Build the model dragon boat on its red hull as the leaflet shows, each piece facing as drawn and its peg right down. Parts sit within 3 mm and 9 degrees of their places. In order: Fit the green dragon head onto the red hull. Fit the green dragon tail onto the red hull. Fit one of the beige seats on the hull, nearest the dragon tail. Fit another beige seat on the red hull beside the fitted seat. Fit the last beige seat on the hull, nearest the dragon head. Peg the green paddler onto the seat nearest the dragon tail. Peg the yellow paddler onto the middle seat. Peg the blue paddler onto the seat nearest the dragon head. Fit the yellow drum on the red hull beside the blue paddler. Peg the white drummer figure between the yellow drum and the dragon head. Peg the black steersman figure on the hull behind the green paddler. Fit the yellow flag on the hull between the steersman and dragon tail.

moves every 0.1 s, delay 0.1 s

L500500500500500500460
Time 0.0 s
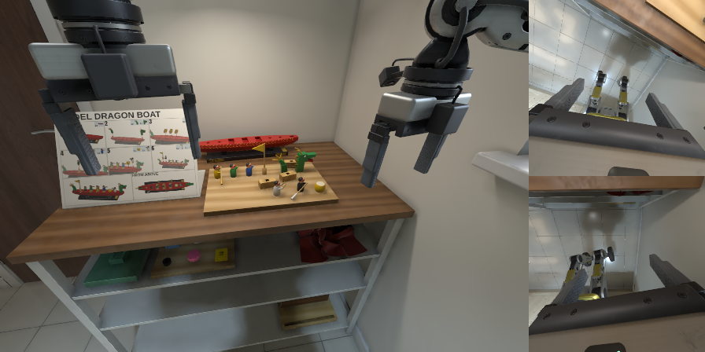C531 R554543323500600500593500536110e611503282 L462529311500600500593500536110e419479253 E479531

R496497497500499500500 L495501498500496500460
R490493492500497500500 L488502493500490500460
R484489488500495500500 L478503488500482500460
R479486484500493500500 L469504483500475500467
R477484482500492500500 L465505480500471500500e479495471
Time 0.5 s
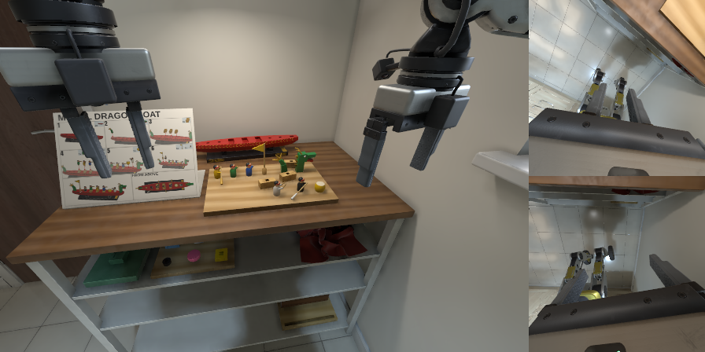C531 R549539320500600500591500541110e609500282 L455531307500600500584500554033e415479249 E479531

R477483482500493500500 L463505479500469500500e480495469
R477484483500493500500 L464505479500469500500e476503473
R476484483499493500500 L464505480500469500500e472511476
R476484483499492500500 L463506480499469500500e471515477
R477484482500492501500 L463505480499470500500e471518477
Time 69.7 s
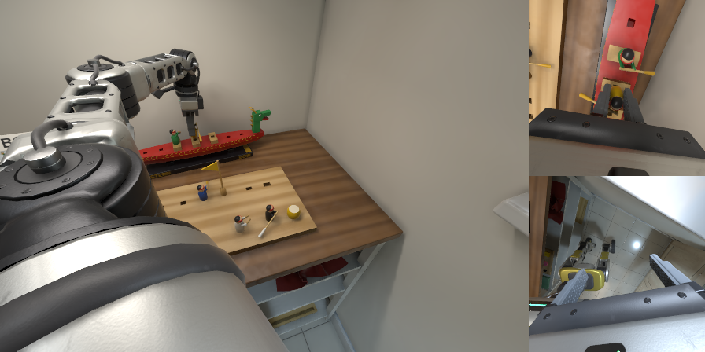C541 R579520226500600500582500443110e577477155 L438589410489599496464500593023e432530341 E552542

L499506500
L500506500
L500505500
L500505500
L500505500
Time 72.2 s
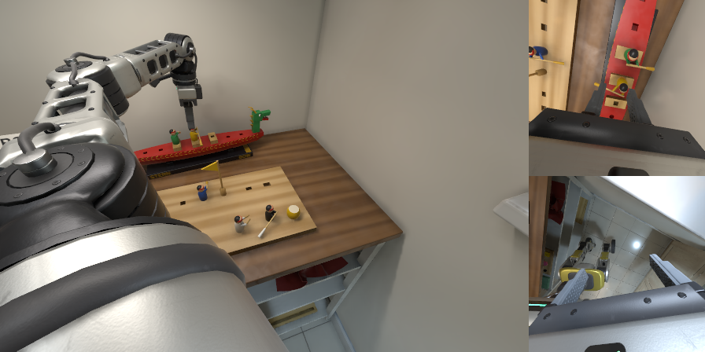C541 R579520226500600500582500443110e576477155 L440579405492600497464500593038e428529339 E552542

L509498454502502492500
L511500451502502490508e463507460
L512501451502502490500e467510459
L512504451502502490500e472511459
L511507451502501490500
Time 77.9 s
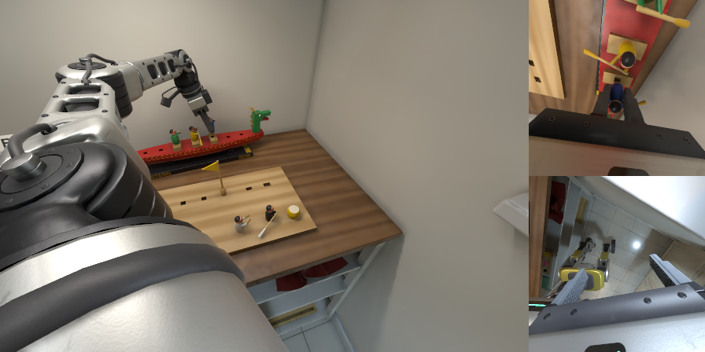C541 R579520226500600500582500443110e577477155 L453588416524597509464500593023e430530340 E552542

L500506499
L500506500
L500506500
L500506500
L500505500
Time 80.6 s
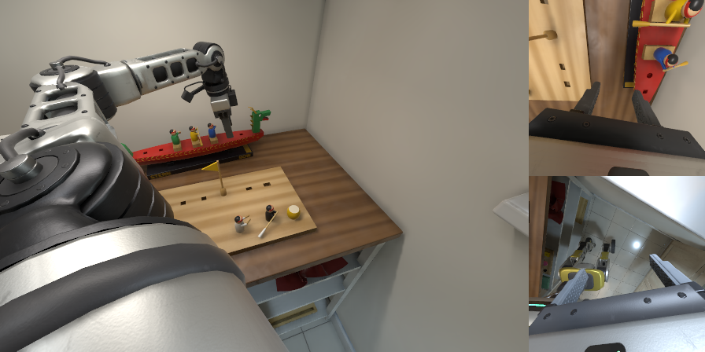C541 R579520226500600500582500443110e577477155 L473582400512599511483491598058e424530336 E552542

L534510459500512508500
L534510459500512508500
L533510459500512508500
L533509459499512508500
L533509459499512508500
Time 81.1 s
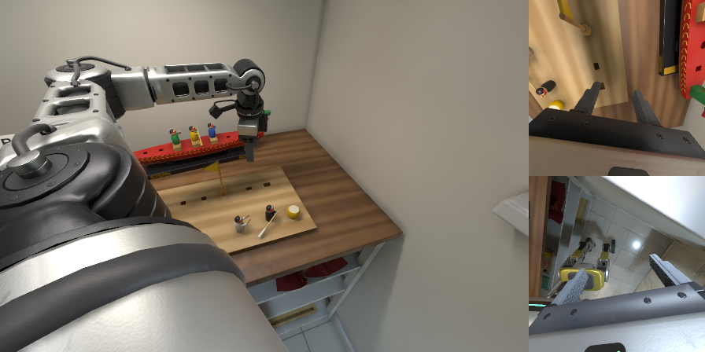C541 R579520226500600500582500443110e577477155 L491587378499599512508489599058e428530339 E552542

Re499500500 L534509459499511508500e534495516
L534509459498511508500e539492516
L533508460498512508500e544497515
L532510460498512508500e547500512
L531514462498511507500e549502509
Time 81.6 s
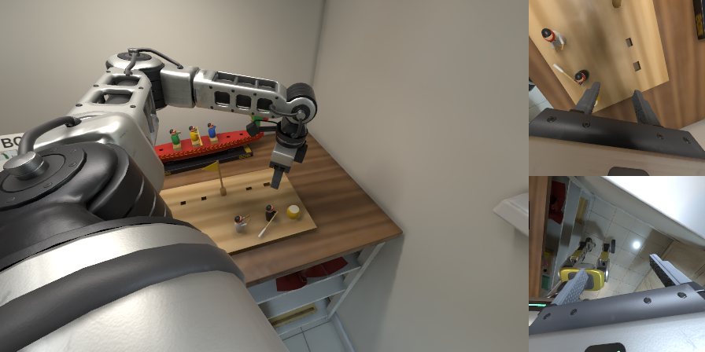C541 R579520226500600500582500443110e576477155 L511593352485598512534494594058e448528347 E552542

L527518467498509507500e547504505
L515521481498505504500e529506502
L503519495
L498511500
hold
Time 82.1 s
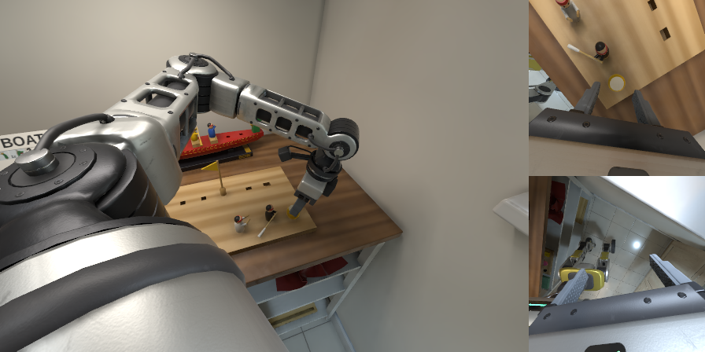C541 R579520226500600500582500443110e576477155 L522602339476596512546500589058e467530350 E552542

hold
hold
hold
L499505501
L498511502501501500500
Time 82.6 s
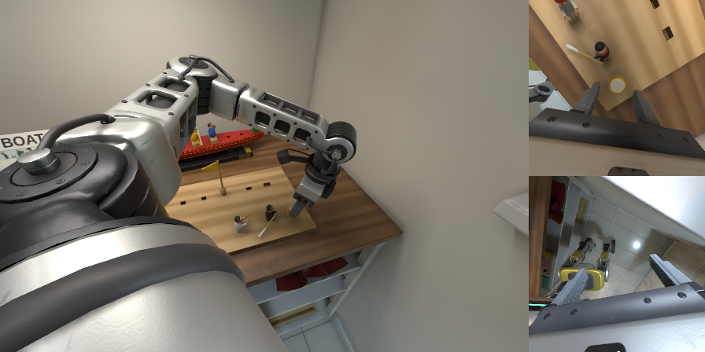C541 R579520226500600500582500443110e576477155 L522603339477597512546500589058e467530350 E552542

L496516502
L496519502
L496516502
L497510501
L499505501
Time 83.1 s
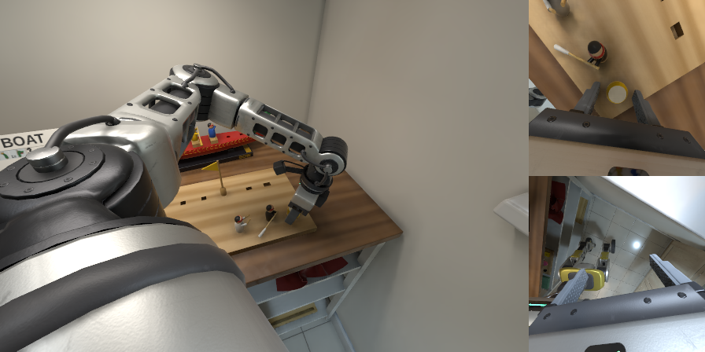C541 R579520226500600500582500443110e576477155 L520611340477596513547500588058e467534350 E552542

hold
hold
L500499500500500500460
L500499500500500500460
L500500500500500500460
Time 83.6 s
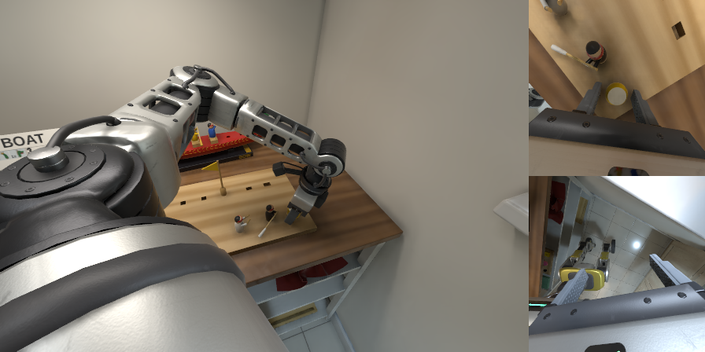C541 R579520226500600500582500443110e576477155 L520612340477596513547499589038e467534350 E552542

L500500500500500500490
L500500500500500500490
L500500500500500500490
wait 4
L500494500
L499487501
L494480509
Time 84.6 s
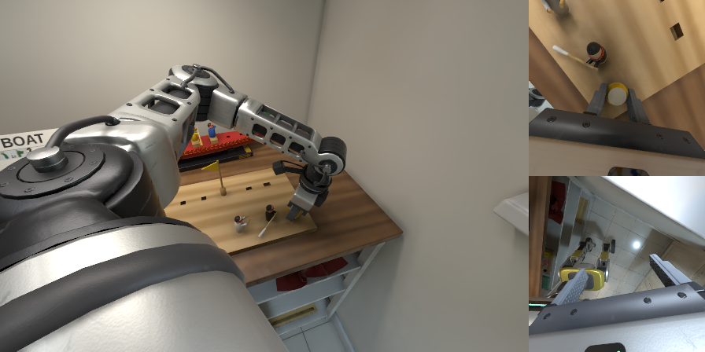C541 R579520226500600500582500443110e576477155 L520611340477596513547499589035e466534350 E552542

L487476520500499500500
L480479530
L474484539500499500500
L471488543
L471490543500499501500
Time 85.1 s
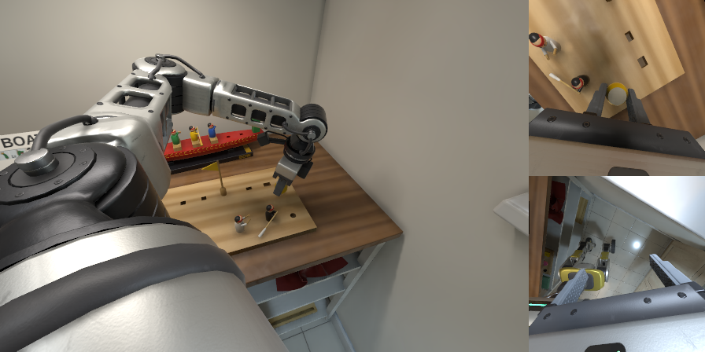C541 R579520226500600500582500443110e576477155 L510600355477597512545500589035e454530349 E552542

L472490543
L472490543500499500500
L471491543e485497494
L471491542501499500500e489497495
L472491542e493497497
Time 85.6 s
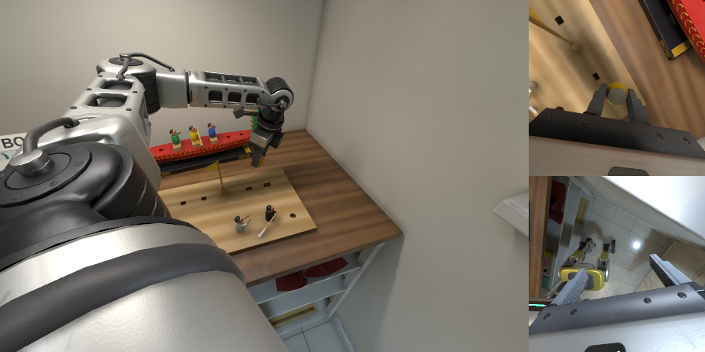C541 R579520226500600500582500443110e576477155 L494595379477597511544500590035e442529345 E552542

L472491543501499501500
L471491543500499501500
L471492543500499500500
L472492543501499500500
L472493543
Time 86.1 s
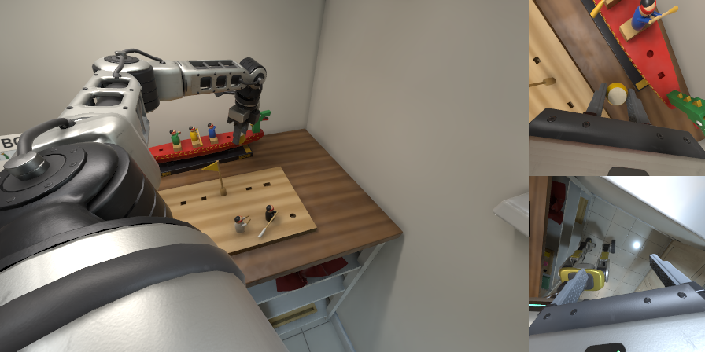C541 R579520226500600500582500443110e576477155 L478590403476597510542500591035e441528345 E552542

L473497542501499501500
L476502538
L486509524
L495514510
L500510503
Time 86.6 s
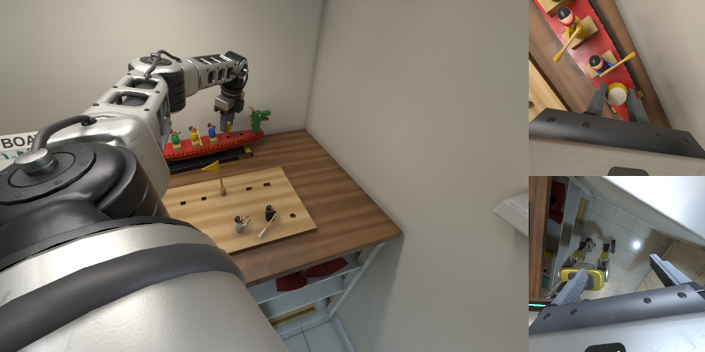C541 R579520226500600500582500443110e576477155 L466591421476596511541500591035e453530348 E552542

hold
hold
L500500499
hold
hold
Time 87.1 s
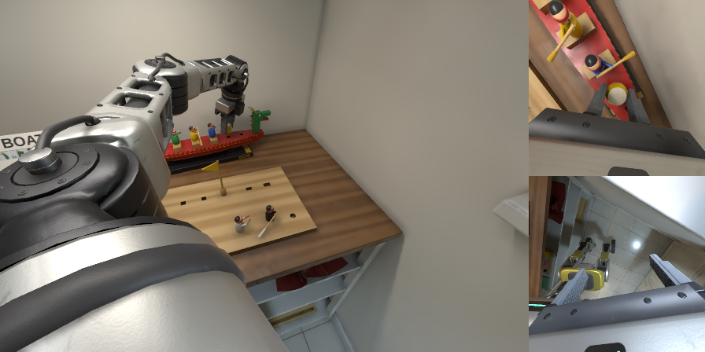C541 R579520226500600500582500443110e576477155 L466593421475596511541500591035e454531349 E552542

hold
L500503500
L501505500499500499500
L501506500
L500505500
L500505500
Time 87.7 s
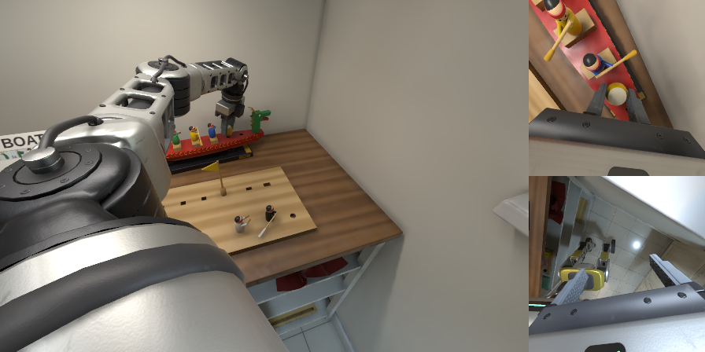C541 R579520226500600500582500443110e576477155 L466595421476597510541500591035e454531349 E552542

L500505500
L500506500
L500506500
L500505500
L500504500
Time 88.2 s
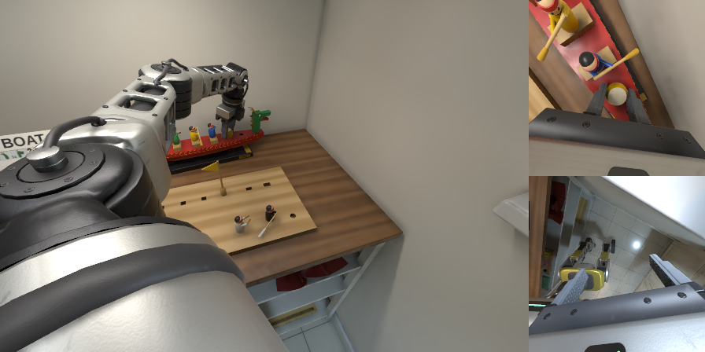C541 R579520226500600500582500443110e576477155 L466598421476597510541500591035e455533349 E552542

hold
hold
L500501500
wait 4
L500500500
hold
hold
hold
L500500500500500500515
hold
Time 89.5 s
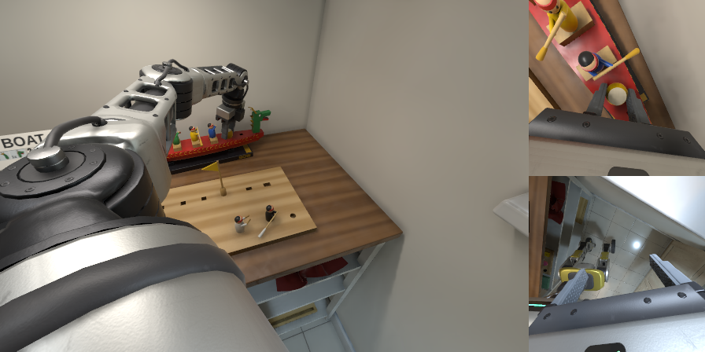C541 R579520226500600500582500443110e576477155 L466598421476597510541500591035e455533349 E552542

hold
hold
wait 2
L502493499
L505484497
L506478489498504501500
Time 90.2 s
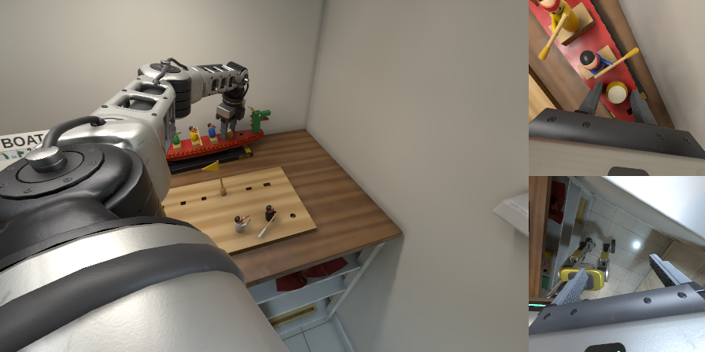C541 R579520226500600500582500443110e576477155 L467596421476597510541500591050e455532349 E552542

L507477480496510502500
L508484471493519503500
L509493465491526504500
L510498462489529505500
L510500461488529505496
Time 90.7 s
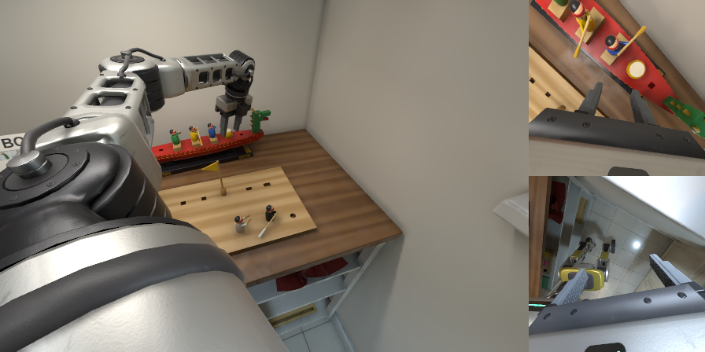C541 R579520226500600500582500443110e576477155 L471588409474596508563510577050e443528346 E552542

L510502461488529504500
L509502461487529503500
L509502460487528503500
L510503460487528503500
L510503461486529502500
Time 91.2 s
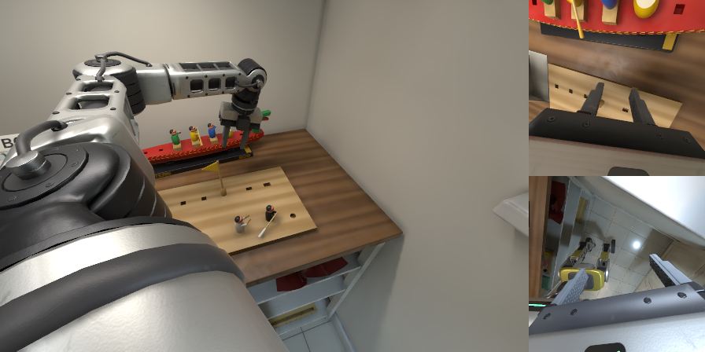C541 R579520226500600500582500443110e576477155 L476588385469595502593529522046e435529342 E552542

L510503461486529502500
L509503461486528502500
L510502461486528501500
L510502461486528501500
L510502461486528501500
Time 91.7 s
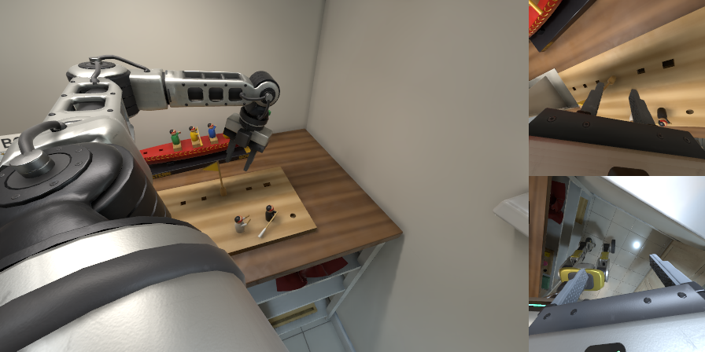C541 R579520226500600500582500443110e576477155 L482589364466594497588531463046e433530341 E552542

L509503462485527501500
L509503462485527500500
Re500500500 L510504462485527499500e509497504
L510505462485527499500
L509507463486526499500
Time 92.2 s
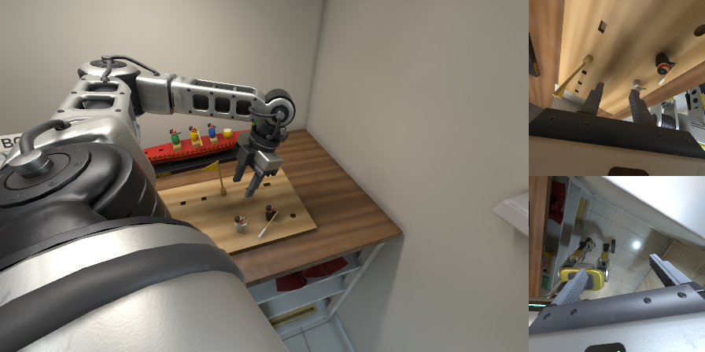C541 R579520226500600500582500443110e576477155 L487591342462592491554514417046e436530343 E552542

L508511465487522499500
L504515478492513499500
L499516491
L497510498
L499504500
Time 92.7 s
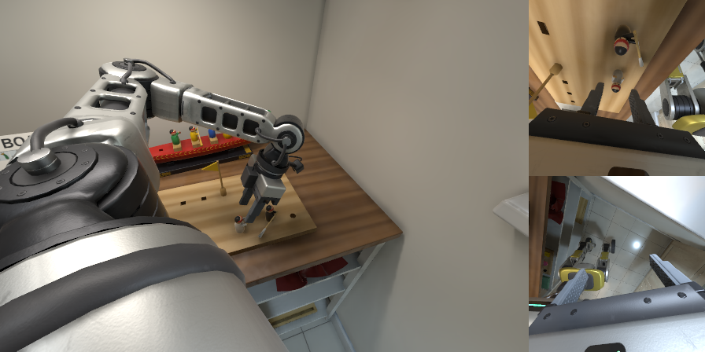C541 R579520226500600500582500443110e576477155 L489598330459591487530500405046e441531345 E552542

hold
L500500500
L499501500
L497507499
L494514498
L491521497
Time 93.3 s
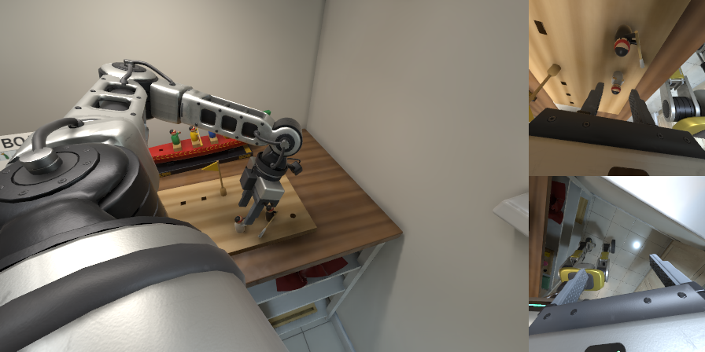C541 R579520226500600500582500443110e576477155 L488600330460591487530500405046e441531345 E552542

L489524497
L491520497
L494514498
L497507499
hold
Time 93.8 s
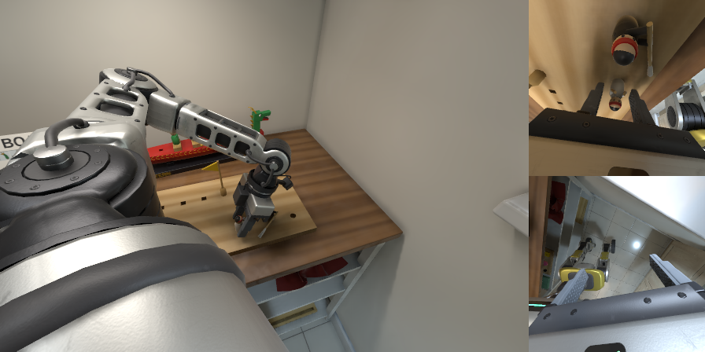C541 R579520226500600500582500443110e576477155 L483610328460591487530500405046e439534344 E552542

hold
L500500500499500500460
L500500500499500500460
L500500500500500500475
hold
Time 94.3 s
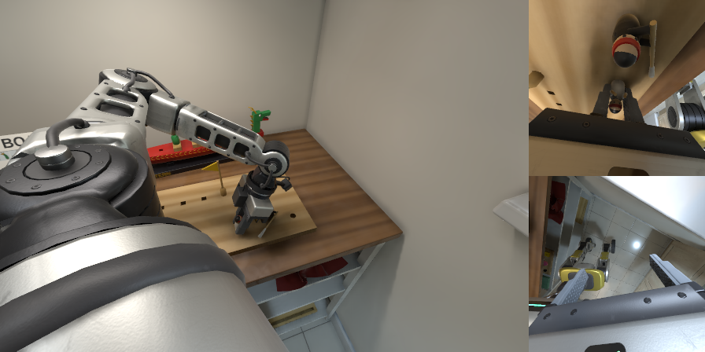C541 R579520226500600500582500443110e576477155 L483611328460591487530499405023e439534344 E552542

hold
hold
L500493500
L500486502501499500500
L500482509503494499500
L499480517506488498500
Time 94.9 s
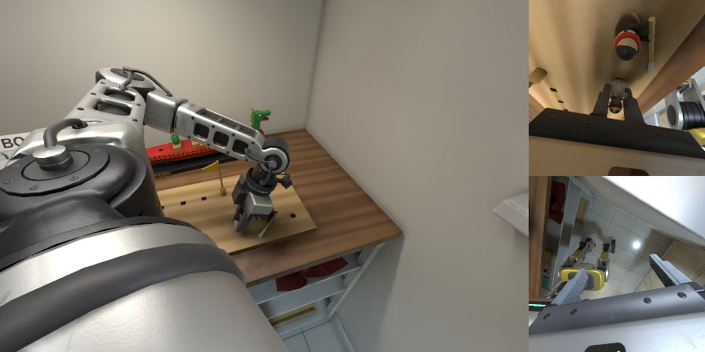C541 R579520226500600500582500443110e576477155 L483609328460591487530500405023e438533344 E552542

L499483524510480497500
L499489529513474497500
L499492531513471496500
L499493532512471495500
L498494532511471495500
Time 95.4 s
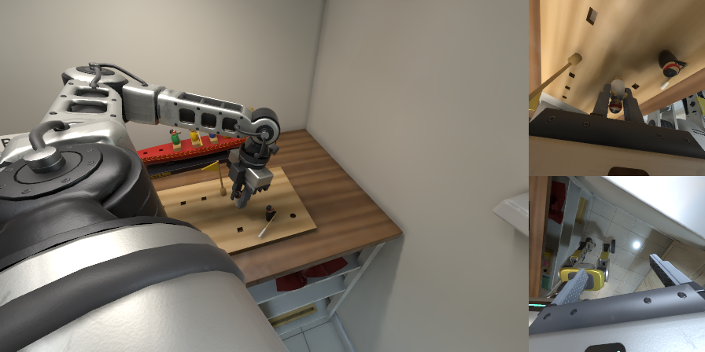C541 R579520226500600500582500443110e576477155 L483600342470595491566513426023e429531339 E552542

L498494532510470494500
L499494532510470494500
L499495532509470494500
L499495532508470493500
L499495532507470493500
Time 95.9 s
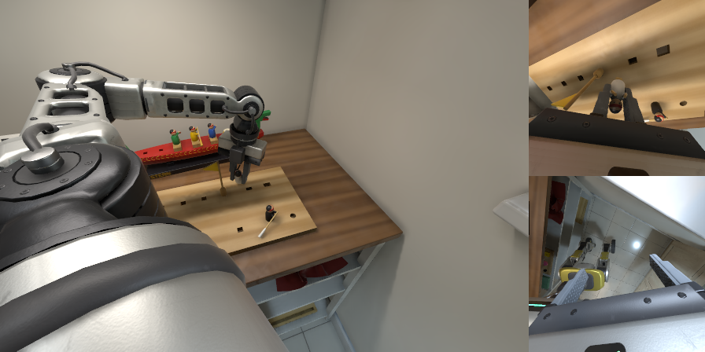C541 R579520226500600500582500443110e576477155 L482597360485599496596514477023e424531336 E552542

L499494532506470493500
L499494532505470492500
L499495531504470492500
L499495532503469492500
L499494532502469491500
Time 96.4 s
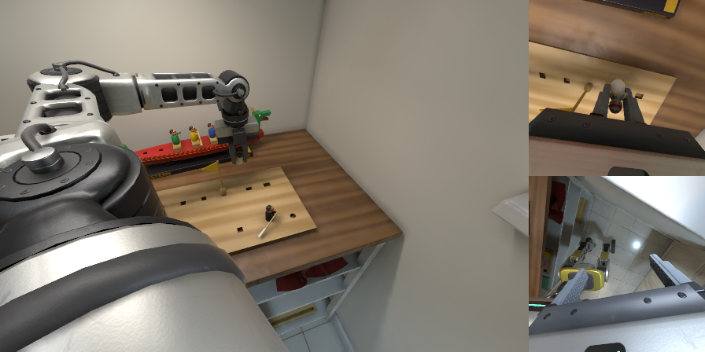C541 R579520226500600500582500443110e576477155 L481593378500600501593499536023e423530335 E552542

L499494532501470491500
L499494532500470491500
L499494532500470491500
L499495532499470490500
L499494532498470489500
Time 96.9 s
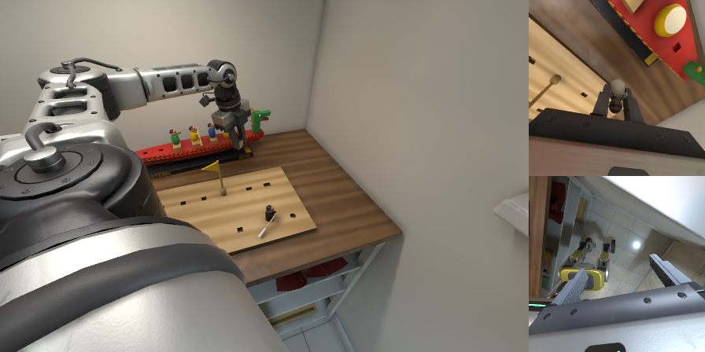C541 R579520226500600500582500443110e576477155 L481590396515599507556486582023e426530337 E552542

L498494532496470489500
Re500500500 L499495532495471489500e514496509
L499496532495471489500
L499495533495471489500
L498499532493472489500
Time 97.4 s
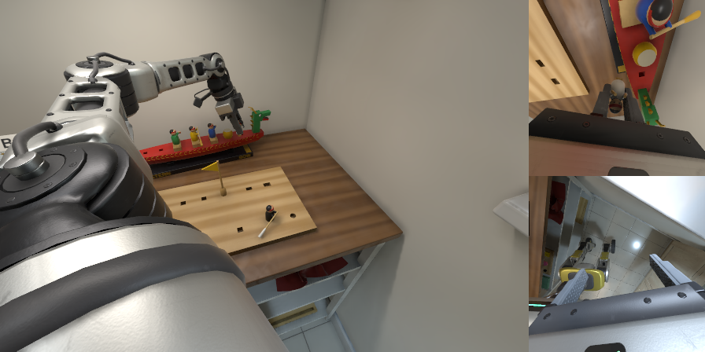C541 R579520226500600500582500443110e576477155 L480588412529595511505487599023e433529342 E552542

L499502530493475489500
L499509520496485493500
L499514510
L499510504
hold
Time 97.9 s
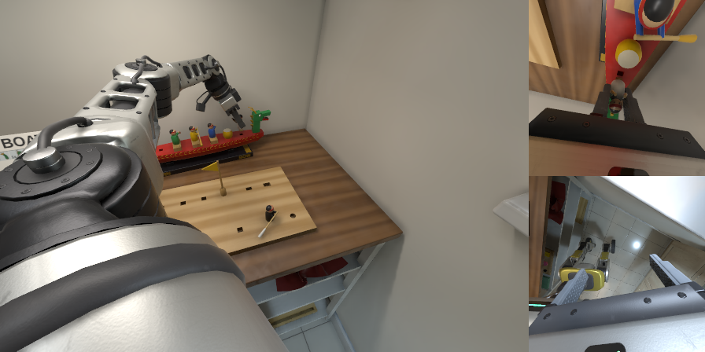C541 R579520226500600500582500443110e576477155 L480590426540590515464501593023e447532347 E552542

L499500500
hold
L499501500
L499503500
L500504499500499501500
L500505499
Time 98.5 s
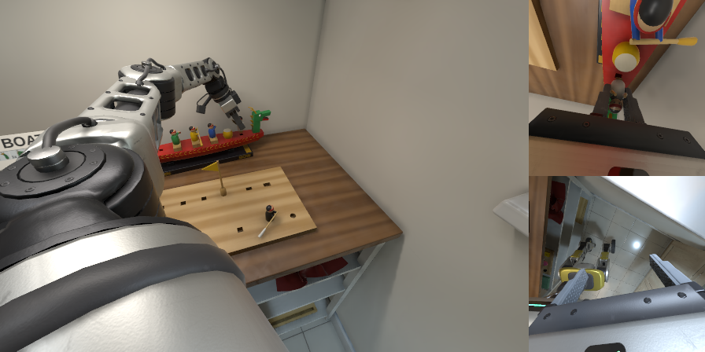C541 R579520226500600500582500443110e576477155 L480592426540590515464500593023e448533347 E552542

L500506500500500500500
L500506500
L500505500
L499506500
L499507500
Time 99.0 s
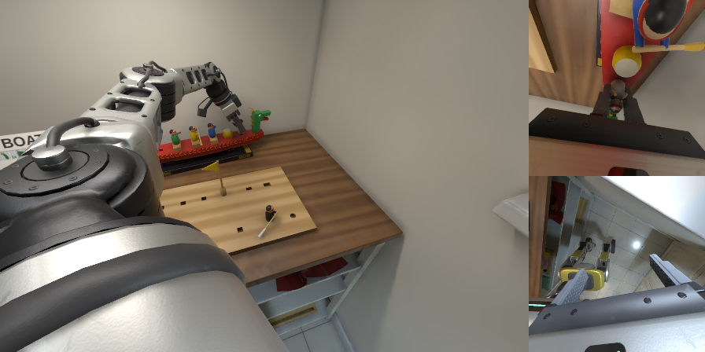C541 R579520226500600500582500443110e576477155 L480594426540591516463500593023e447534347 E552542

L499506500
hold
hold
hold
L499502500500500501515
hold
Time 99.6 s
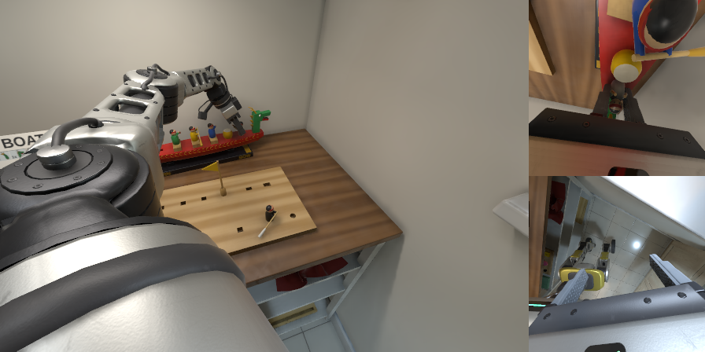C541 R579520226500600500582500443110e576477155 L480597426540590516463500593023e448535347 E552542

hold
L501500500
hold
hold
hold
